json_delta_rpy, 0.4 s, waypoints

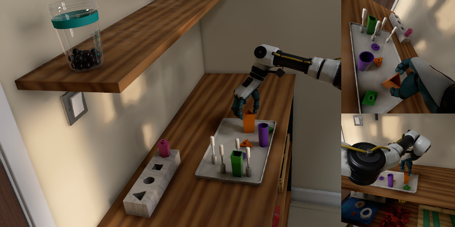R 430 -593 90, -1 0 -100, 80 60 -1, 48, tips 15 15 125, 24 78 125, 6 78 125, -10 40 66, -21 39 59. Base. Camera 330 637 758, 28 -84 -46, -96 -25 -14

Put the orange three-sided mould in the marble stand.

{"arm": {"position": {"x": 0.2, "y": -0.1, "z": -11.0}, "rotation": {"roll": -0.1, "pitch": 0.0, "yaw": 0.0}, "grip": 0.35, "thumb": {"thumb_x": 0.1, "thumb_y": 6.9, "thumb_z": 0.0}, "index": {"index_x": 0.0, "index_y": -6.8, "index_z": 0.0}, "middle": {"middle_x": 0.0, "middle_y": -8.0, "middle_z": 0.0}, "ring": {"ring_x": 0.0, "ring_y": 0.3, "ring_z": -0.6}, "little": {"little_x": 0.2, "little_y": 0.0, "little_z": -0.3}}, "base": {"forward": 0.0, "left": 0.1, "turn_left": 0.0}}
